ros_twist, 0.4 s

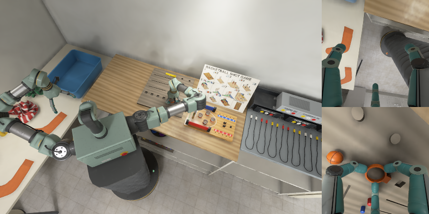R 291 -543 17, 1 1 -100, 68 74 2, 42, tips 0 -28 132, 26 14 132, -26 14 132. L 400 213 329, 0 0 -100, 0 -100 0, 142, tips 0 82 147, 71 -41 147, -71 -41 147. Base. Camera -377 -165 1277, 45 -18 -87, -38 -92 0

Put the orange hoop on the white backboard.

right_twist: {linear: {x: -0.001, y: 0.001, z: 0.020}, angular: {x: 0.00, y: 0.00, z: 0.00}}
right_gripper: {position: 0.027}
right_thumb: {thumb_x: 0.000, thumb_y: 0.000, thumb_z: 0.000}
right_index: {index_x: 0.000, index_y: 0.000, index_z: 0.000}
right_middle: {middle_x: 0.000, middle_y: 0.000, middle_z: 0.000}
left_twist: {linear: {x: 0.000, y: -0.001, z: 0.000}, angular: {x: 0.00, y: 0.00, z: 0.00}}
left_gripper: {position: 0.142}
left_thumb: {thumb_x: 0.000, thumb_y: 0.000, thumb_z: 0.000}
left_index: {index_x: 0.000, index_y: 0.000, index_z: 0.000}
left_middle: {middle_x: 0.000, middle_y: 0.000, middle_z: 0.000}
cmd_vel: {linear: {x: 0.000, y: 0.000}, angular: {z: 0.000}}
